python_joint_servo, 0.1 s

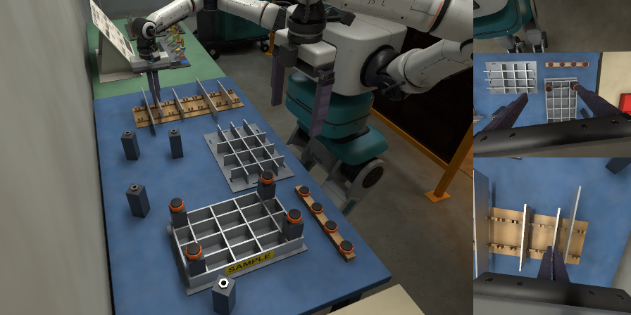R joints 110 56 -119 81 -77 80 -61, 514 -400 60, 0 0 -100, 99 -13 0, 4. L joints -28 135 58 104 132 -97 49, 373 234 299, 0 0 -100, 0 100 0, 128. Torso joints 305. Base. Camera 777 705 687, -37 -67 -64, -87 48 0
right.servo_j([1.926, 0.978, -2.076, 1.419, -1.345, 1.399, -1.066])
right.gripper.move(0.004)
left.servo_j([-0.494, 2.351, 1.016, 1.816, 2.310, -1.695, 0.859])
left.gripper.move(0.128)
torso.move(0.305)
base.move(0.000, 0.000, 0.000)

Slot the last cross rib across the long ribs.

right.servo_j([1.983, 0.986, -2.046, 1.517, -1.342, 1.458, -1.105])
right.gripper.move(0.000)
left.servo_j([-0.493, 2.350, 1.015, 1.817, 2.310, -1.695, 0.859])
